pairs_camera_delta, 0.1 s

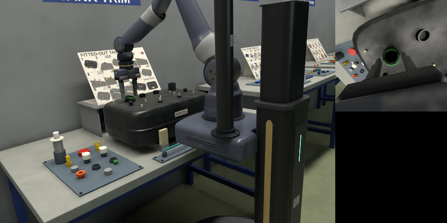R -178 -81 1214, 7 96 26, 74 -23 63, 57. Base. Camera 447, -7 -96 -26

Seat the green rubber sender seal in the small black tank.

position x=+0 y=+3 z=+1 | base forward=+0 left=+0 turn_left=+0.0
